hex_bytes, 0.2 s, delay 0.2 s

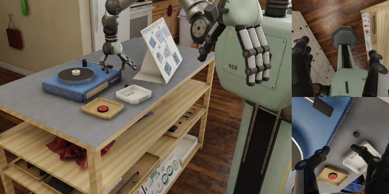R -141 476 1224, 5 100 1, 99 -5 13, 46, tips 0 -33 145, 23 102 130, 0 31 147, -23 102 130. L 183 193 548, 0 100 0, -58 0 82, 126, tips 0 76 145, 23 -74 147, 0 -74 147, -23 -74 147. Camera 573, 1 45 89, 100 -3 0

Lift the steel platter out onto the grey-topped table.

7AD5F87507F37E1A24A088008008008008008008008008008008008007FB7FC7FE800800800000800800800800800800800800800800800800
